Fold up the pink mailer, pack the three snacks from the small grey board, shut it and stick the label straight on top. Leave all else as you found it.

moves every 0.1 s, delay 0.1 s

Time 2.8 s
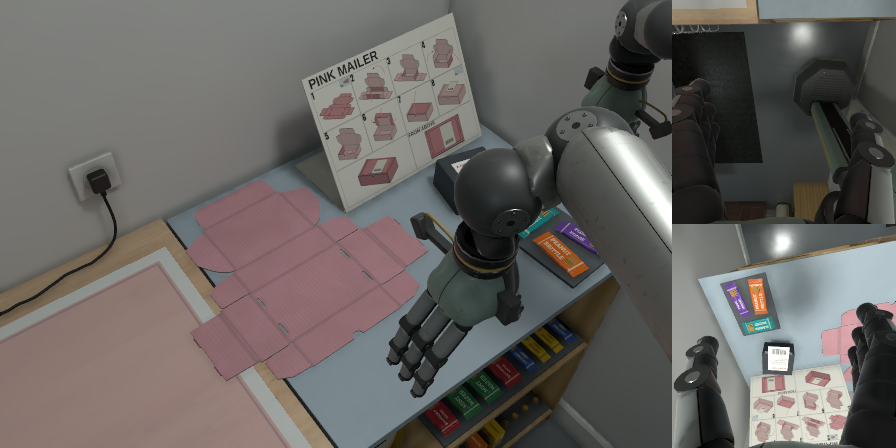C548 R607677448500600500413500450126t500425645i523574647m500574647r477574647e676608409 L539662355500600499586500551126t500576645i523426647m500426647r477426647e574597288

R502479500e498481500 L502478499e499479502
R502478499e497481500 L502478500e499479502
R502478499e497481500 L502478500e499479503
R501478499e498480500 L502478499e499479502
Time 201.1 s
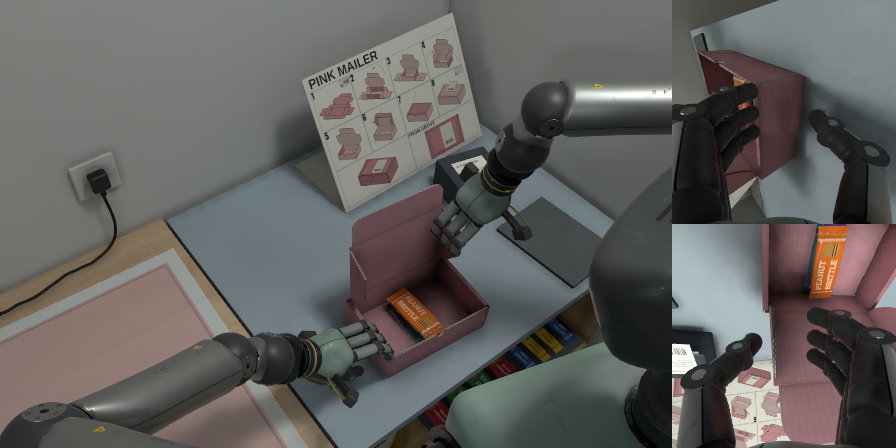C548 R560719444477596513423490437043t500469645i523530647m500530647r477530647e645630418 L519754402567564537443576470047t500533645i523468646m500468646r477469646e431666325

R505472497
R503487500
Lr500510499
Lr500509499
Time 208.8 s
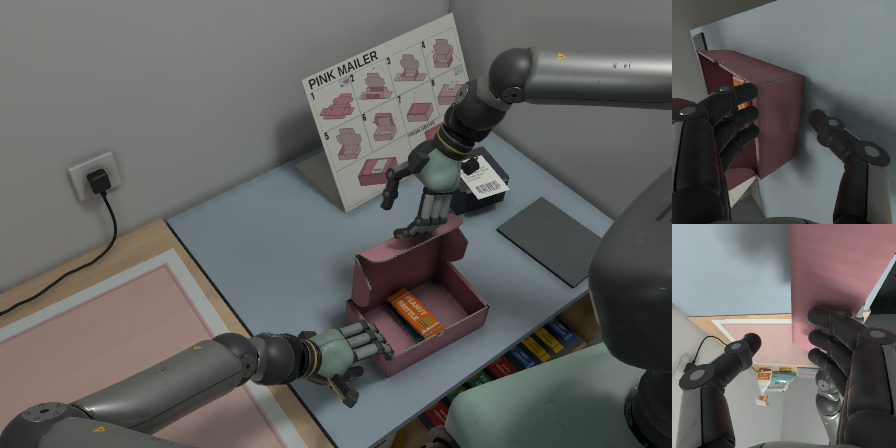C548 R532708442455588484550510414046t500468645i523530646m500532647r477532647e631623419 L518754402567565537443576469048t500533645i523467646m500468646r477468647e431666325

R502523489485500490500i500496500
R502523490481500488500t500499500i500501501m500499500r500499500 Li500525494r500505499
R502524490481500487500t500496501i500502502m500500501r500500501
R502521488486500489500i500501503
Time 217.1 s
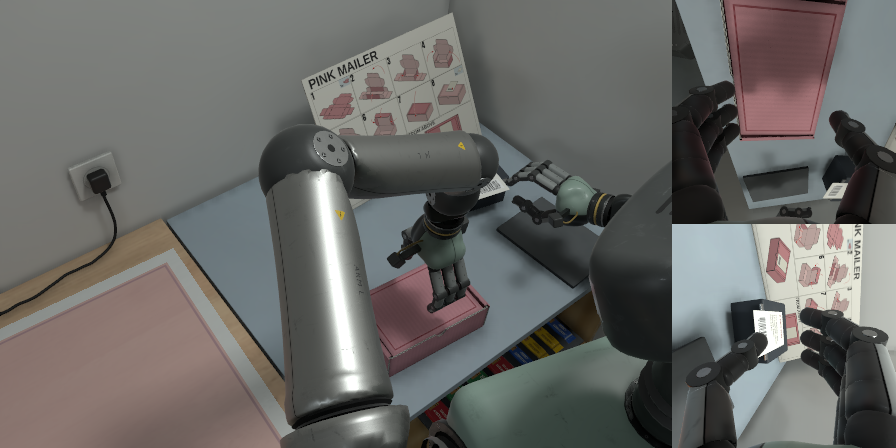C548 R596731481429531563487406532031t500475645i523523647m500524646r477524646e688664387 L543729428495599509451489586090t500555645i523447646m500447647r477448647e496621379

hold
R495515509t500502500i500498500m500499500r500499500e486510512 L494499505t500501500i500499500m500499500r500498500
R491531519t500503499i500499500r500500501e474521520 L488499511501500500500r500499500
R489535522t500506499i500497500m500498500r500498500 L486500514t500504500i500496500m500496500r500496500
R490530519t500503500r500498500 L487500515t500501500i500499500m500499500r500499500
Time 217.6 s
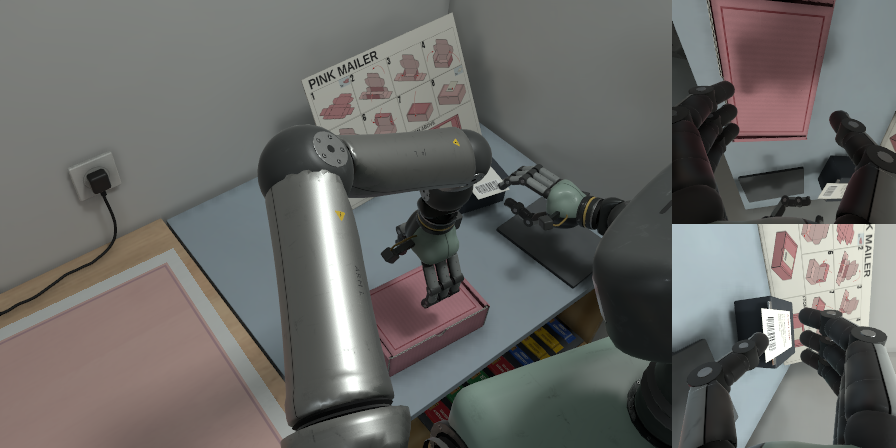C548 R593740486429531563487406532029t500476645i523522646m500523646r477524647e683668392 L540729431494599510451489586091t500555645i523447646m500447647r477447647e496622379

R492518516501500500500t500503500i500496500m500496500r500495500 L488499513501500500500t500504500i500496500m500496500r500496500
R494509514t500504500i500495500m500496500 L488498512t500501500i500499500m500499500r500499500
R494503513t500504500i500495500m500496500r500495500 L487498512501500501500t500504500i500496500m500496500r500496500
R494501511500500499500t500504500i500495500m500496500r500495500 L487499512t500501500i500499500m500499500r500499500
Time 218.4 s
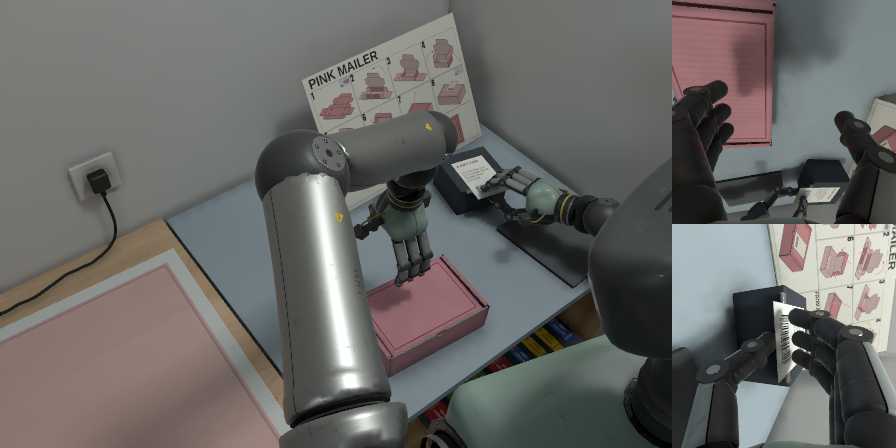C548 R589748497429531563486406531012t500485644i523513647m500515646r477513647e670677398 L529729444494599511451487586102t500560645i523441647m500441647r477441647e495624379

R500497499t500504500i500495500m500496500r500495500 L485500511t500505500i500496500m500496500r500496500
R500497499t500504500i500495500m500496500r500495500 L485501510t500501500i500499500m500499500r500499500
Rt500504500i500495500m500496500r500495500 L485501510t500504500i500496500m500496500r500496500
Rt500504500m500496500r500496500 L486501509t500506500i500493500m500493500r500493500
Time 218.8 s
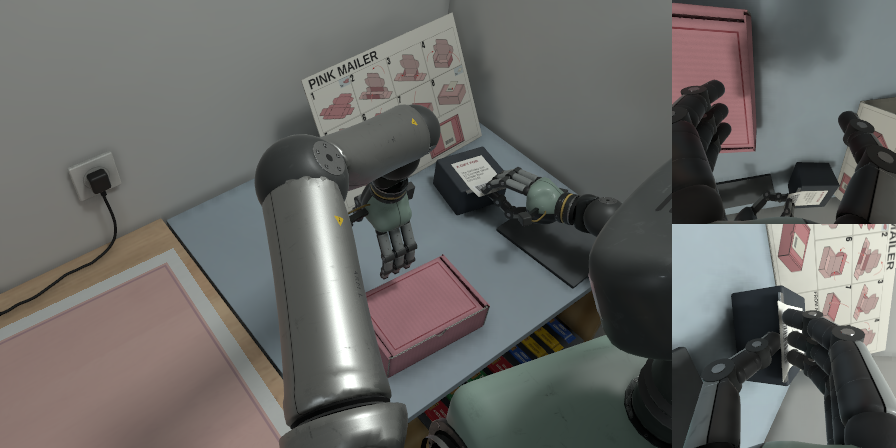C548 R589747496429531563487406531003t500489645i523507647m500510646r477508647e671676398 L523730449494599512451487586108t500564645i523438647m500438647r477438647e495626380

Rt500499501m500496501r500499500 L491500505t500509500i500492500m500491500r500491500
R499498498t500499500m500496500r500500499 L496499501t500508500i500493501m500491500r500493500
R499494498t500503498i500498499m500500499r500496498 Li500495500r500495500
R500488497t500506497i500497498m500499498r500495498 Lt500504500i500497500
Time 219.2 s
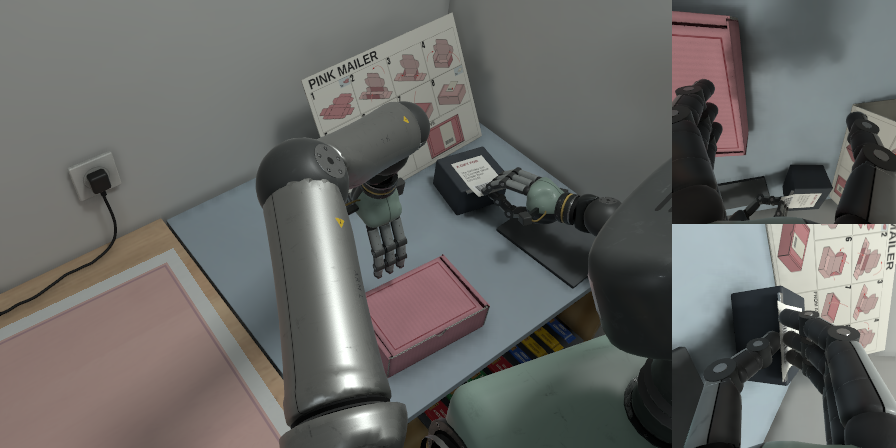C548 R589747496429531563486406531000t500489645i523505647m500506647r477507647e671676398 L520730452494599512451487586126t500573645i523428647m500427647r477428647e495627380

R501483496m500500499 Lt500502500
R502480494i500498499
R502475492m500498500
R502473489t500503499m500498499e513482497
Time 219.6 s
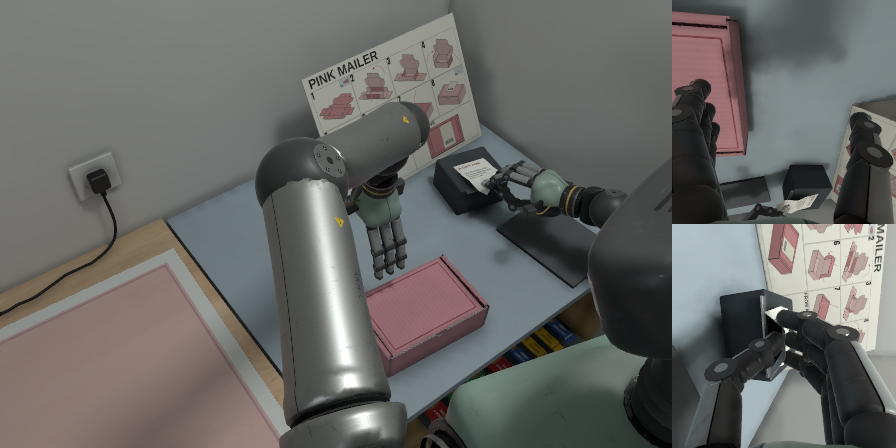C548 R590740495429531563487406531000t500492644i523503645m500507646r477504646e675673397 L520730452494599512451487586126t500576645i523426647m500426647r477426647e495627380

R500472486
R497474482500499500500t500502500m500497499
R490482475500498500500
R482489470
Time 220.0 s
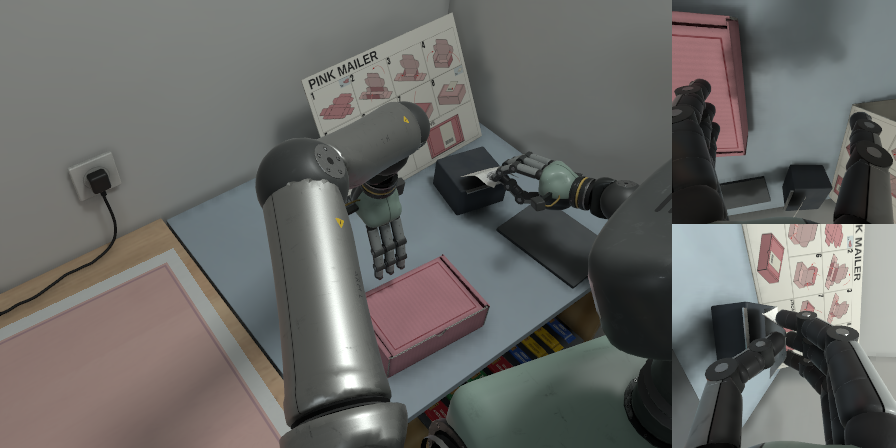C548 R589729489429531563486406531000t500492644i523502645m500507646r477503646e681665394 L520730452494599512451487586126t500576645i523426647m500426647r477426647e495627380

R474495465500498500500
R469498460500497500500i500499500
R468499458501497500500m500496498r500499500
R468499457501497500500
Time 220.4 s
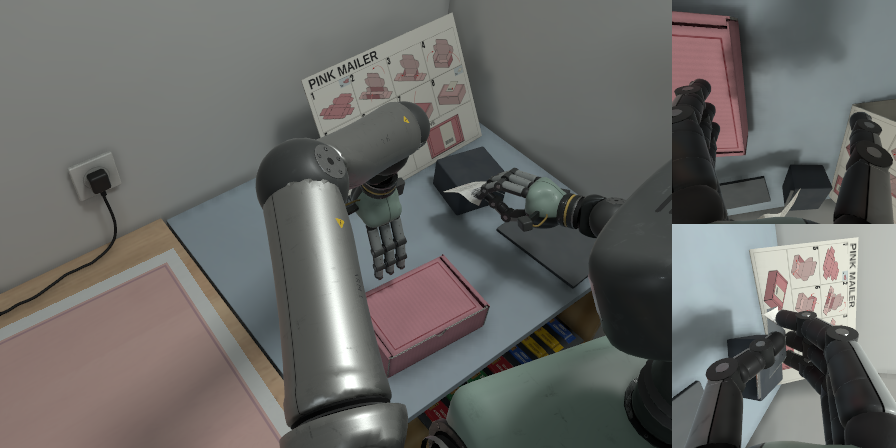C548 R577727473427531560485406531000t500492644i523502645m500507646r477503646e684664391 L520730452494599512451487586126t500576645i523426647m500426647r477426647e495627380

R469498458500497500500t500503499e494505504
R469499458500497500500r500499500
R468499458500497501500
R468500457500497500500r500498499
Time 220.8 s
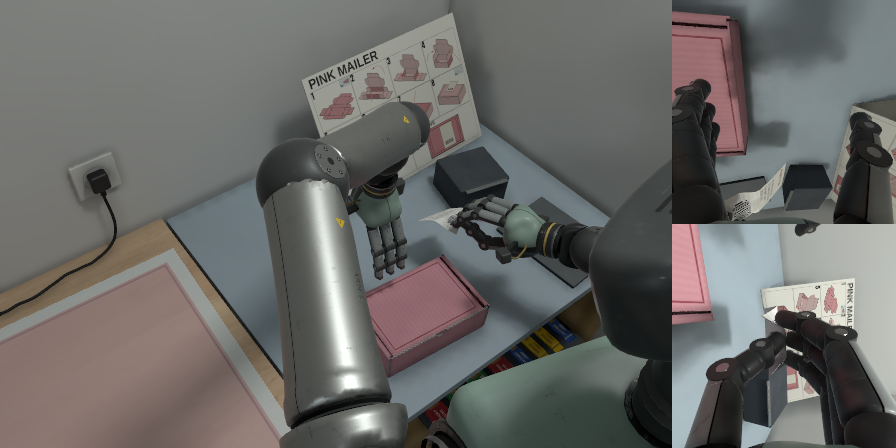C548 R564727455424531557484406530000t500493644i523501645m500507646r477503646e682667392 L520730452494599512451487586126t500576645i523426647m500426647r477426647e495627380

R468499458500497500500
R468499458
R471500460500498500500e483516507
R474501463501497500500e483515507
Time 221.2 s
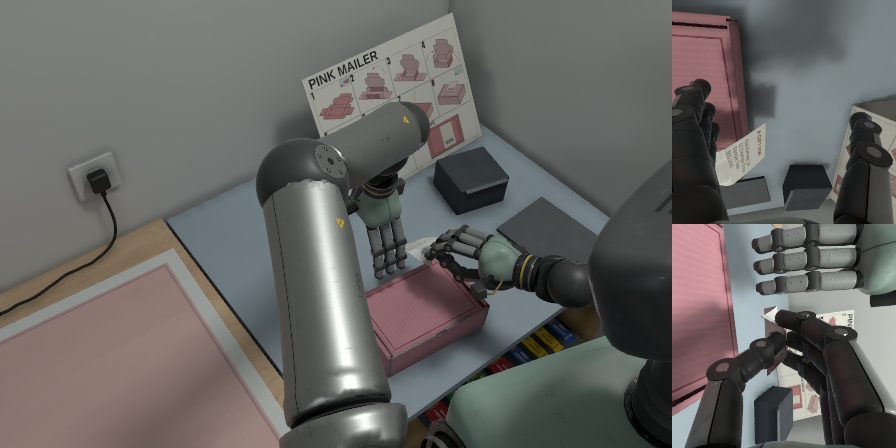C548 R550727437422531555484406530000t500493644i523501645m500507646r477502645e678674394 L520730452494599512451487586126t500576645i523426647m500426647r477426647e495627380

R484507472
R495514480m500494498r500500501
R503515485t500501500m500495498r500501501
R506515487 L501499497
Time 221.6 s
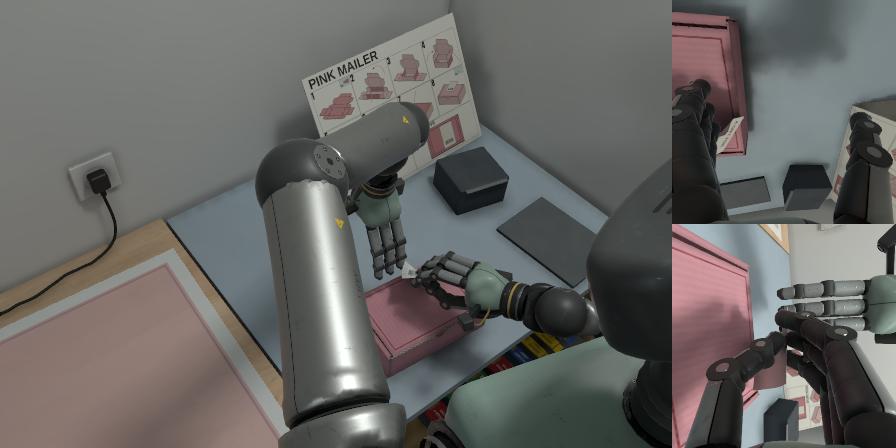C548 R544731426421531553483406529000t500492645i523501645m500508646r477503646e673680394 L520730452494599512451487586126t500576645i523426647m500426647r477426647e495627380

R506515489t500502499r500499499 L505500492e499505501
R504515491 L509501488e496505500
R503514492 L512501486
R502513493 L511501486
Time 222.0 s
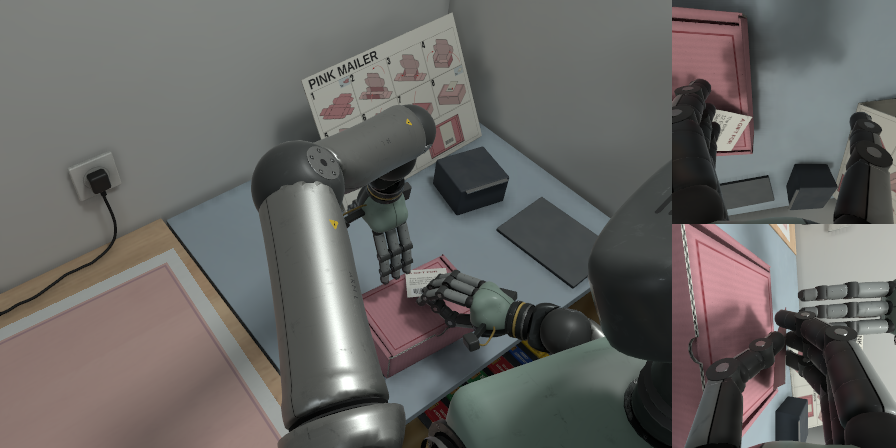C548 R547738422421531553483406529000t500492645i523501645m500508646r477503646e673684392 L523731448494599512451487586126t500576645i523426647m500426647r477426647e494628380

R501508496 L507500490
hold
hold
hold
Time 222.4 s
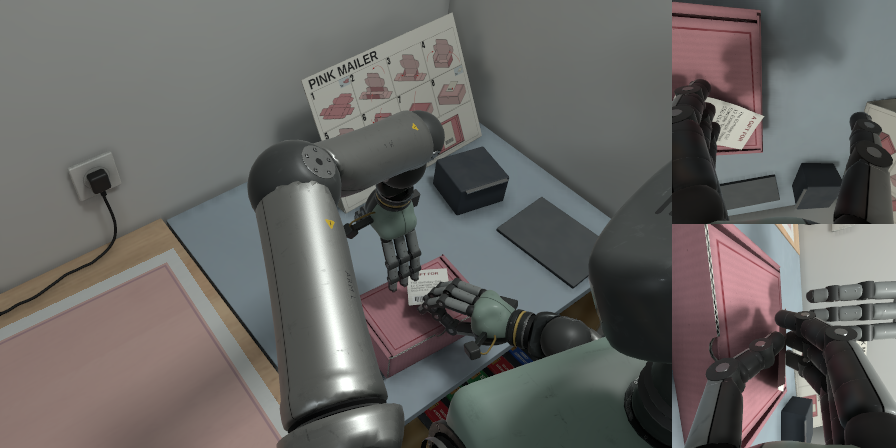C548 R548741421421531553483406529000t500492645i523501645m500508646r477503646e672686391 L525731446494599512451487586126t500576645i523426647m500426647r477426647e493627380

Rm500495498
hold
Rt500503499
R501499499
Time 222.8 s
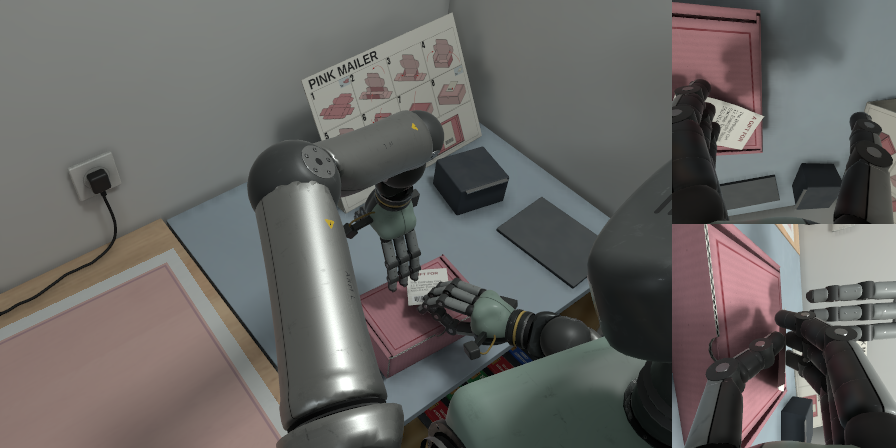C548 R547741421421531553483406529000t500492645i523501645m500507646r477503646e672686391 L525731446494599512451487586126t500576645i523426647m500426647r477426647e493627380

L500499499
hold
hold
R499499498
Rm500495498 L493498505
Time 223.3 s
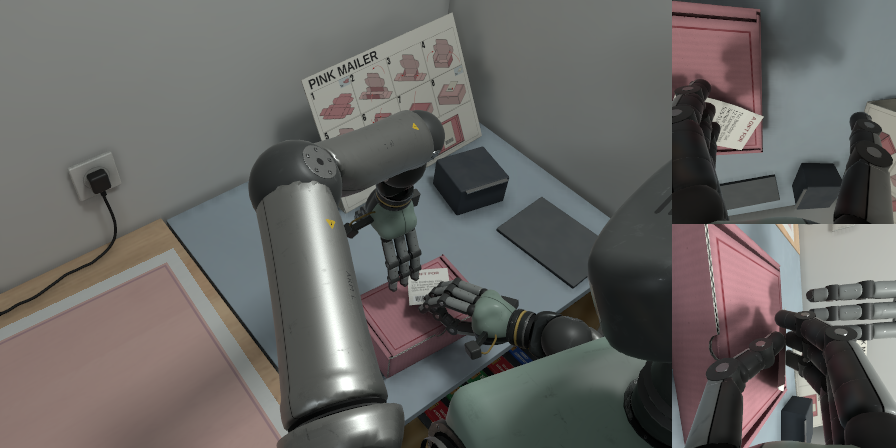C548 R548741421421531553483406529000t500492645i523501645m500507646r477503646e673686391 L526731446494599512451487586126t500576645i523426647m500426647r477426647e493627380

L482495517
R499493501 L475493525500500501500
R499483505499500500500t500504498i500499500 L473493529501499501500
R499476509 L479495522
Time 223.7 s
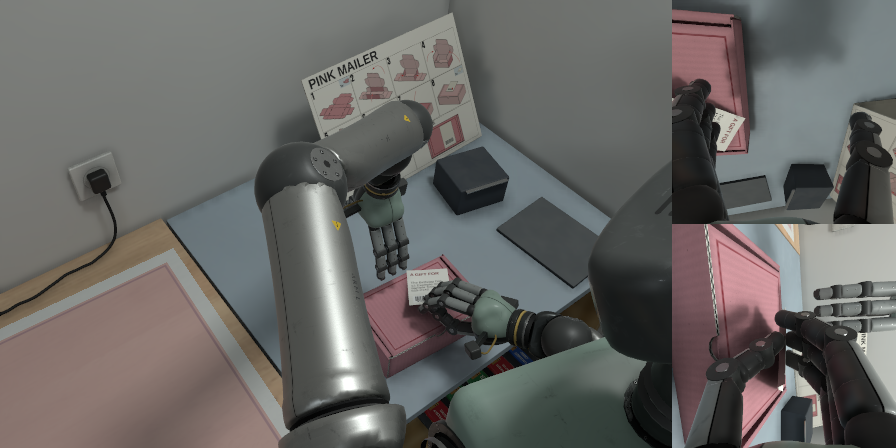C548 R548740422421531553483406529000t500492645i523501645m500507646r477503646e673685391 L519729453493599512451487586126t500576645i523426647m500426647r477426647e496629380

R499473512 L489496509
R497472511500499500500m500494498e503482508
R495472509500497501500t500503499e503480509
R494476507499494502500
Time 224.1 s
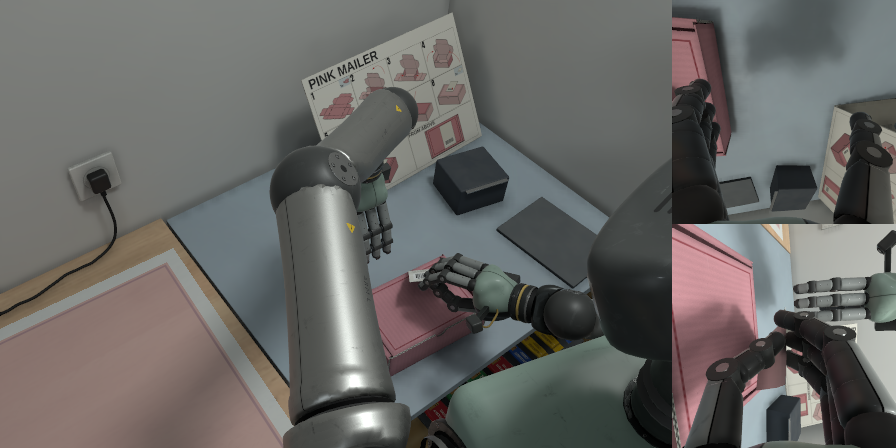C548 R547729427421531552483406530000t500492644i523501645m500507646r477503646e675679393 L514728459493599512450486586126t500576645i523426647m500426647r477426647e498631381

R495484504498491502500
R495491502498487504500
R494494501497482506500
R494496500496478506500
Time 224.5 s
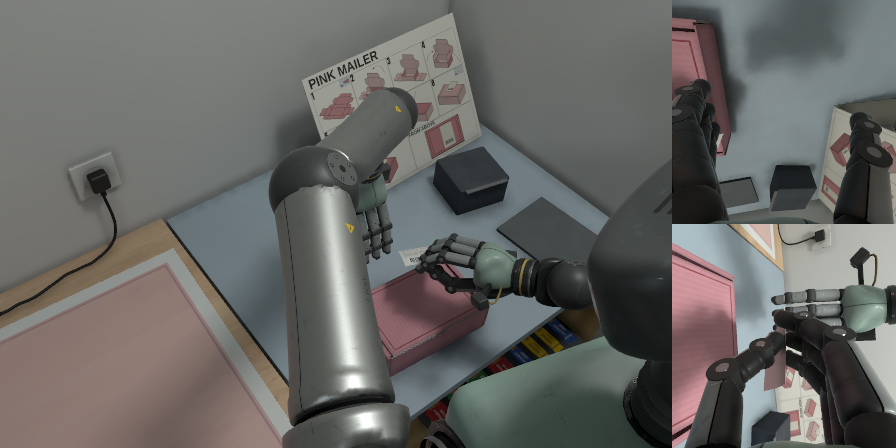C548 R544722429413528541483406530000t500492645i523500645m500507646r477503646e678672395 L514728459493599512450486586126t500576645i523426647m500426647r477426647e498631381

R493498500495476507500
R494499500496481506500
R497499499498490503500
hold
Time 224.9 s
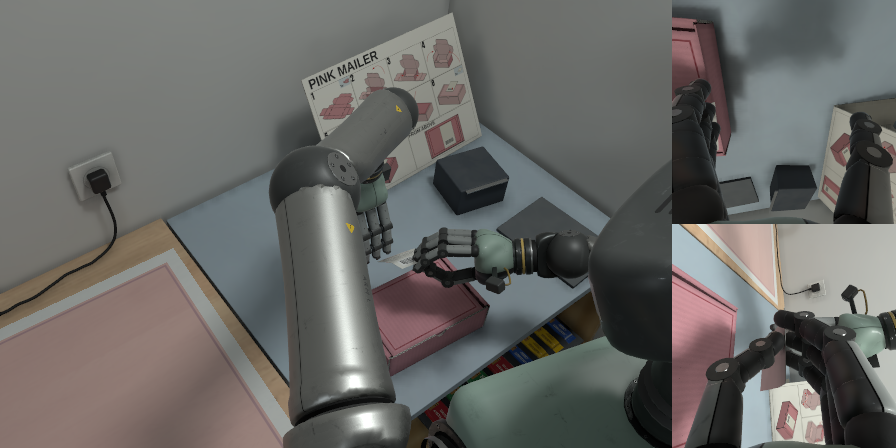C548 R542721429403521510483406530000t500492645i523500645m500507646r477503646e676669397 L514728459493599512450486586126t500576645i523426647m500426647r477426647e498631381

hold
Rr500500501
hold
hold
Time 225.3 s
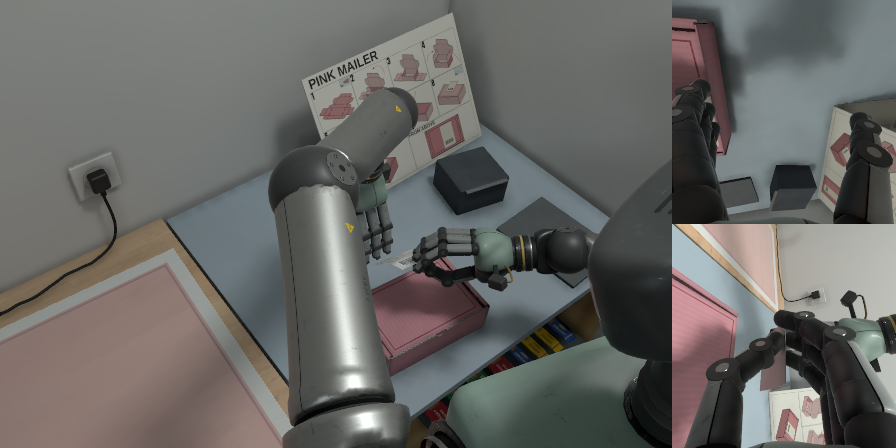C548 R542721429402520508483406530000t500492645i523500645m500507646r477503646e676669398 L514728459493599513450486586126t500576645i523426647m500426647r477426647e498631381

Rm500495498r500498499
R499500499
hold
hold
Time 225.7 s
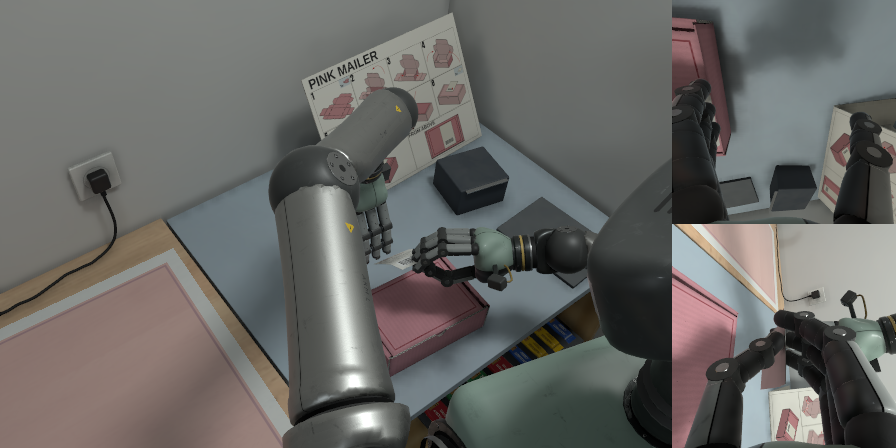C548 R542721429402520508483406530000t500492645i523500645m500507646r477503646e675669398 L514728459493599512450486586126t500576645i523426647m500426647r477426647e498631381

R500499499
R501500498
R505509496501499499500
R510519494501498499500
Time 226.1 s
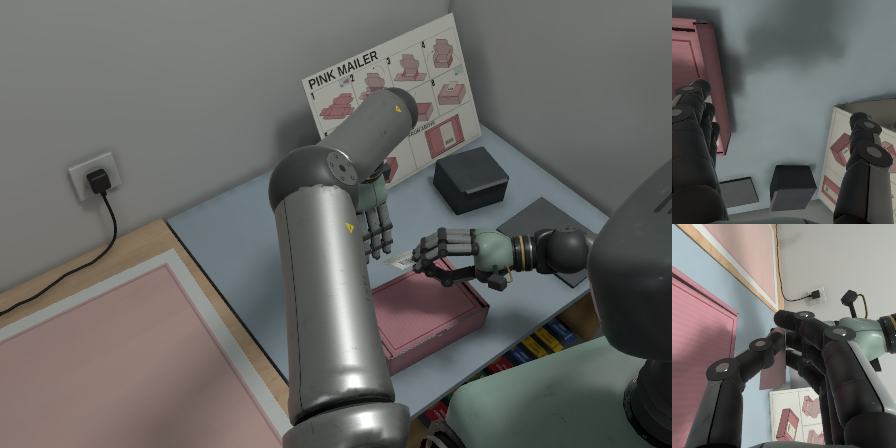C548 R542721429402520508483406530000t500492645i523500645m500507646r477503646e676669398 L514728459493599512450486586126t500576645i523426647m500426647r477426647e498631381

R510523493500498500500
R508522492500498500500e497506500 L501500497
R506519491e497504501 L508502488
R505516490499500499500 L515503479500501500500
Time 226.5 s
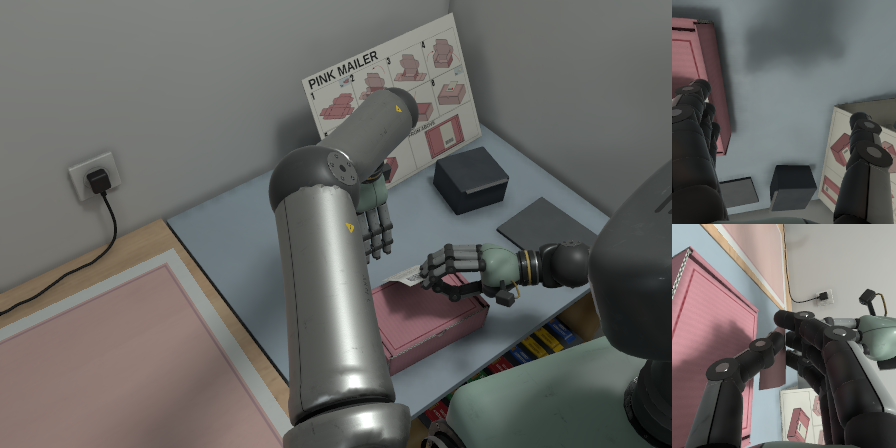C548 R546730426402521505482406529000t500492645i523500645m500507646r477503646e676671397 L514728459493599512450486586126t500576645i523426647m500426647r477426647e498631381

R505515489497500498500 L518503476
R505513490497500498500 L517503478
R504512493497500498500 L515503480499500499500
R503511495498500498500 L513502483
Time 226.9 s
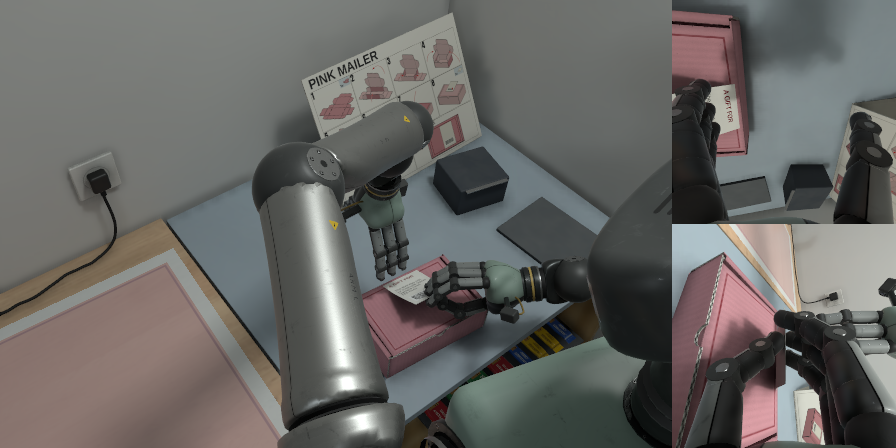C548 R548737422403523504480407532000t500492645i523500645m500507646r477503646e676673396 L521730450493599513451485586126t500576645i523426647m500426647r477426647e494628380

R501506496499500499500 L507501490
L502500496500500500500
hold
hold
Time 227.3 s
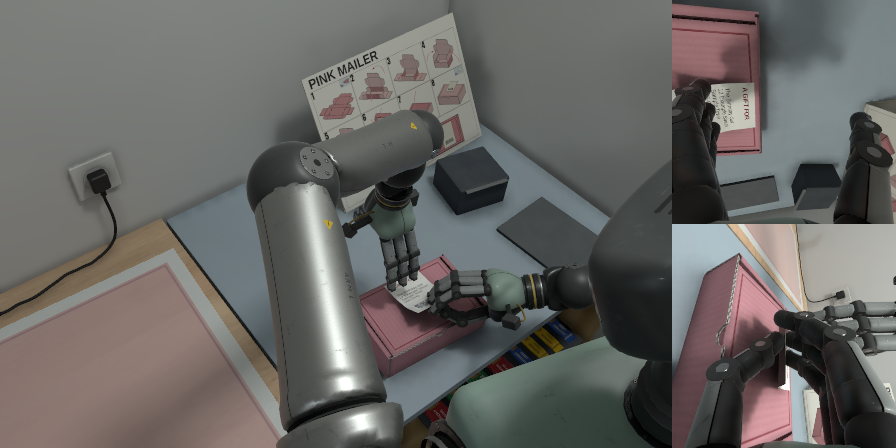C548 R549740421403524503478408534000t500492645i523500645m500507646r477503646e676674395 L525731446493599512451486586126t500576645i523426647m500426647r477426647e493628380

L506508505
L512517512
R500500500t500504498r500500501 L512521511
L507520507
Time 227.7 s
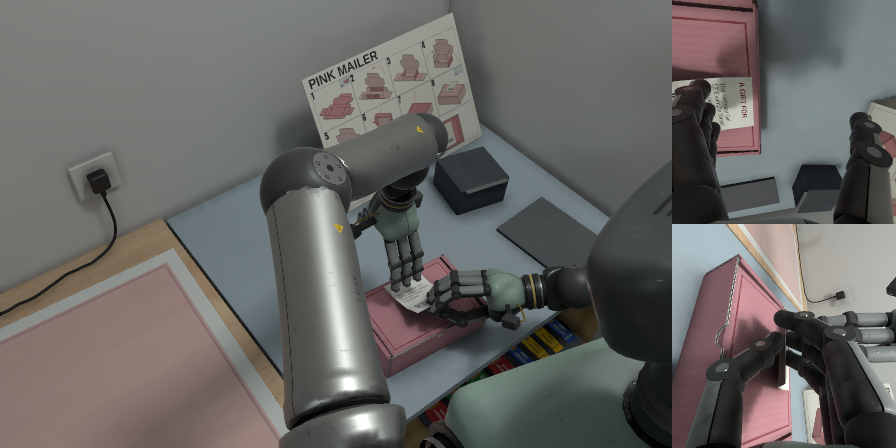C548 R549740421403524503478408534000t500492645i523500645m500507646r477503646e676674395 L528735448494599512451487586126t500576645i523426647m500426647r477426647e498632381

R499499498 L502518503
Rr500499499 L500515500
L499512498
L499511499
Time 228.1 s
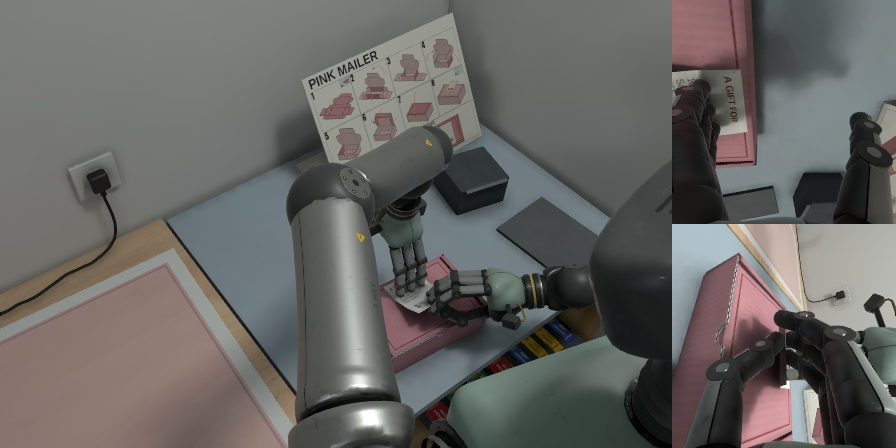C548 R549740421403524503478408534000t500492644i523500645m500507646r477503647e676674395 L530743451493599512451487586126t500576645i523426647m500426647r477426647e503639382

L500512499e504517502
L500515498m500502500r500501500e503518500
L500515497i500502501e501514500
Li500503501m500504501r500503501
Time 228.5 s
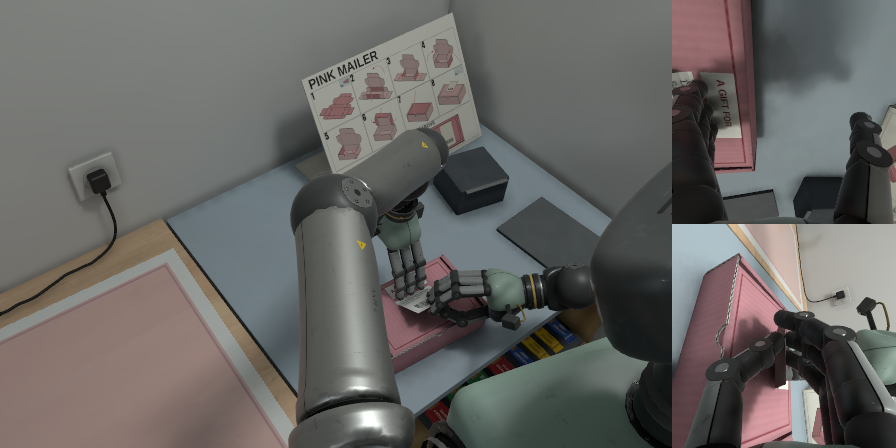C548 R549740421403524503478408534000t500492644i523500645m500507646r477503646e676674395 L529745451495599510451489586126t500576645i523424646m500424646r477424646e504643383

Li500503501
Rt500503499m500496498 Li500504501
Rt500501500m500499500 Li500504502m500504502r500503501
R499498499t500499500m500501500r500501500
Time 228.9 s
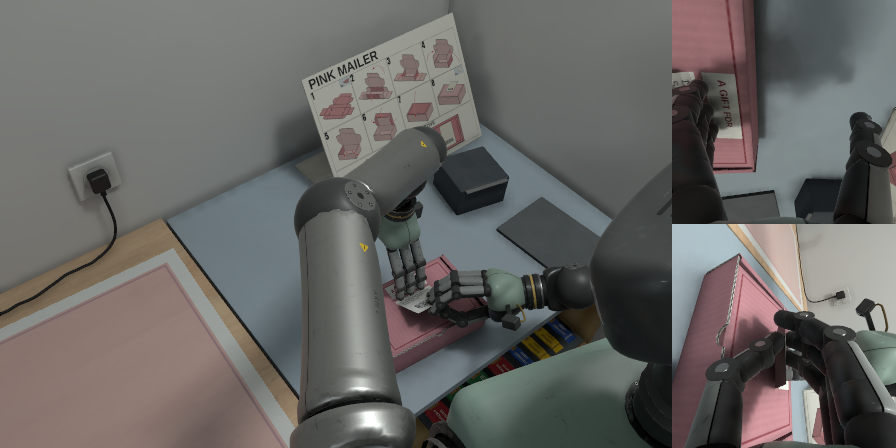C548 R549740421403524503478408534000t500492644i523500645m500507646r477503646e676674395 L530746451496600508450491586126t500576645i523424646m500425646r477425646e504644383

R499497499499500500500i500501500 Li500504502m500504502
Rt500500499i500501500m500499500r500501500 Lr500503502
R500498499m500500499 Li500505502m500504502
R500498499t500499500i500503500m500502500r500502500 Lm500505502
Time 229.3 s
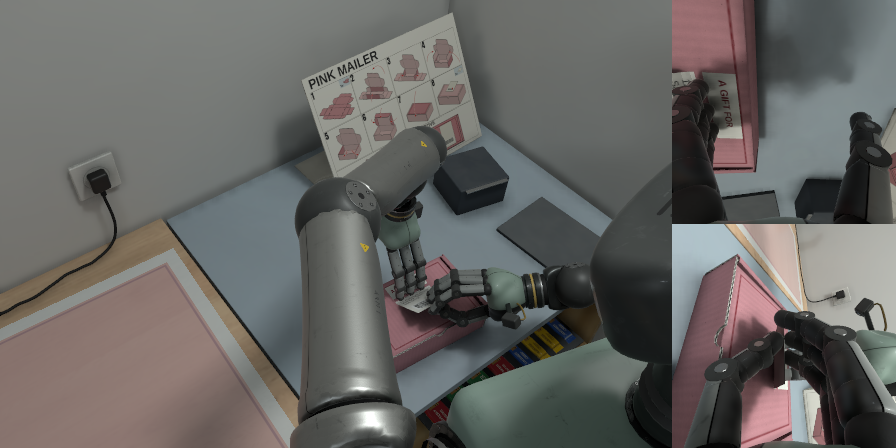C548 R549740421403524503478409535000t500490645i523501645m500508646r477504646e676674395 L530746451496600507450492586126t500576645i523425646m500425646r477425646e505644383

Rt500495500i500507500m500506500r500506500
Rt500492500i500511501m500507501r500510500
Rt500492499i500510501m500505500 Li500505503r500503501
R499499499t500493499m500502500 L500512498505500504500m500505502
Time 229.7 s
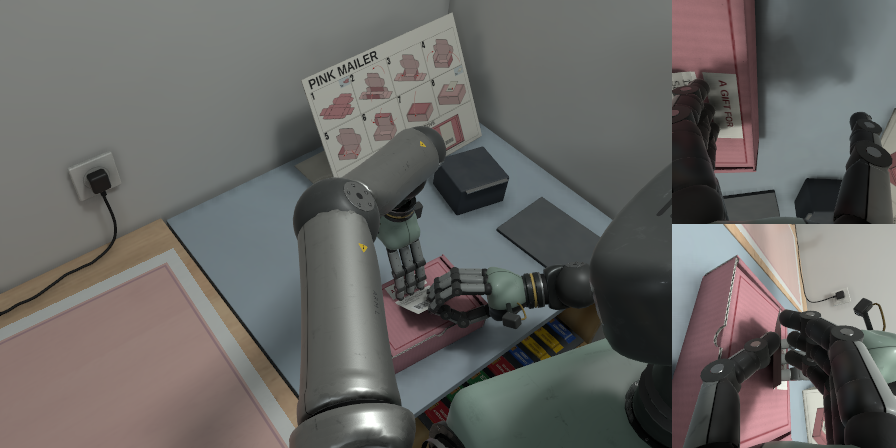C548 R549739421403524503478409535008t500486645i523507645m500512646r477509646e676674395 L530746451497600508450492586126t500576645i523425646m500425646r477426647e504644383

Rt500495500 Lr500503501
L500513498i500505502
R501500497 L500515498i500506502
R502500495t500500501 L500517498
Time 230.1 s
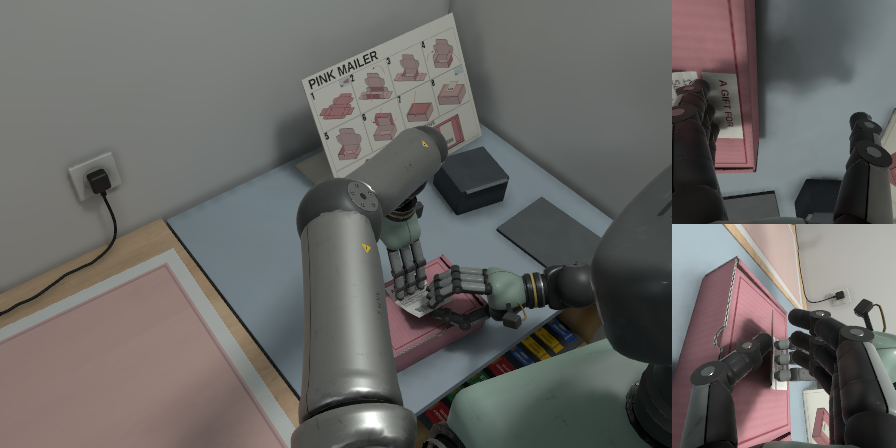C548 R549739421403524503478409535016t500480644i523513646m500514646r477514646e676674395 L530745451496600507450492586126t500576645i523425647m500426646r477426647e505644383

R503500494t500502500 Li500506502m500505502
R503499492 Lr500504501
R503499491t500505499 Lm500506502
R504498490t500506499
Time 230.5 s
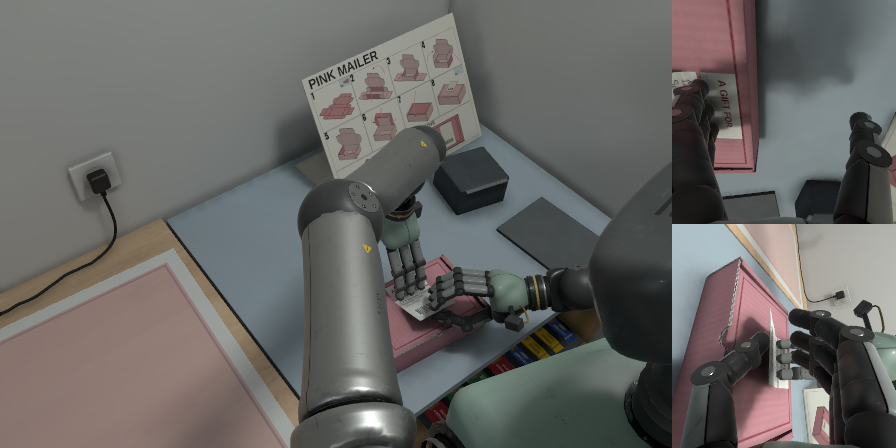C548 R550740420403524504478409534018t500478646i523513646m500514646r477514646e677673394 L530746451497600506450493586126t500576645i523424646m500425646r477425646e506644383

R504498490t500507498 Li500509503
R504499490t500507498 Lm500509504r500507503
R504499491t500507498 Li500512504m500511504
R504499491 Li500513505m500512505r500509504
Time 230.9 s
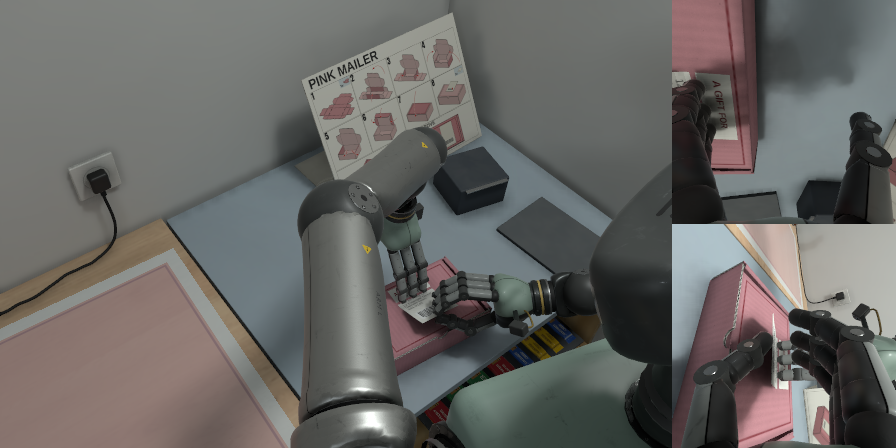C548 R552740417403524504479408534016t500480646i523513646m500514646r477514646e678673393 L530746450497600506450493587126t500576645i523422645m500422645r477423645e505645383

Rt500507497 Li500514505r500510504
R502498493 Li500515506m500514506r500511505
Li500516506m500515506r500512505
Rt500501499 Li500516506r500512505
